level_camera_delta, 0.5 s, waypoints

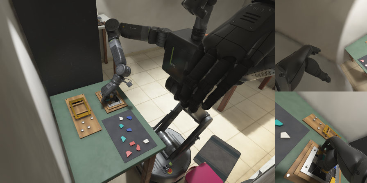R -134 731 739, -3 100 -1, -83 -3 -56, 6, tips 18 32 107, 18 60 108, 7 44 65, -10 42 58, -22 41 52. L 133 178 231, 0 100 0, 85 0 52, 96, tips 15 12 123, 21 -106 124, 4 -106 125, -13 -107 122, -28 -104 102. Base. Camera 756, 4 65 76, 100 -6 0

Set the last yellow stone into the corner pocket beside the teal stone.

R501503501500498500494t500503498i501495498m500500500r500500500l501499500 L500500500 B500500500
